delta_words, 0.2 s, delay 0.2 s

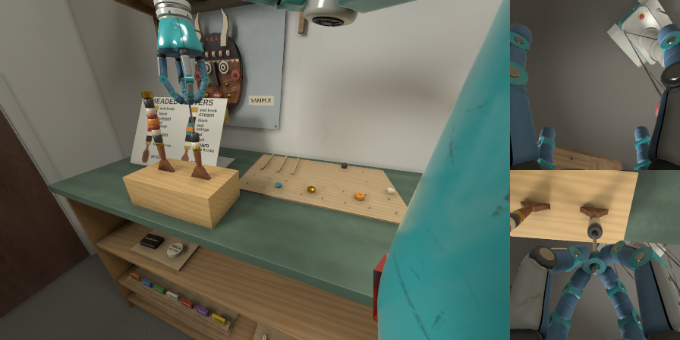R -144 19 398, 1 100 1, 49 0 -87, 17, tips 0 -16 123, 16 0 123, 0 14 124, -15 0 123. L -390 -171 37, 0 100 0, 66 0 75, 126, tips 0 73 123, 73 0 123, 0 -73 123, -73 0 123. Base. Head -49 26. Camera 1103, 0 44 90, 100 0 0

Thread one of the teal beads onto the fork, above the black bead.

R down 48 away 1 tipaway 0 close 15t500507496i491499496m502490496r508499497 L right 0 B500500500
